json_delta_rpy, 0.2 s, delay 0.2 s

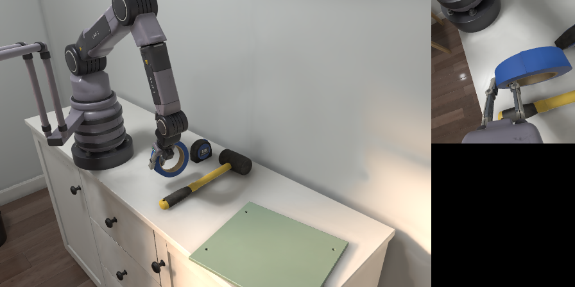R 229 -205 91, -35 44 -83, 80 60 -1, 19. Camera 441 -1123 644, -4 88 -47, 100 3 -3

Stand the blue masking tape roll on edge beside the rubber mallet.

{"arm": {"position": {"x": 0.5, "y": -1.1, "z": -3.8}, "rotation": {"roll": 3.1, "pitch": 1.5, "yaw": -6.1}, "grip": 0.00}}
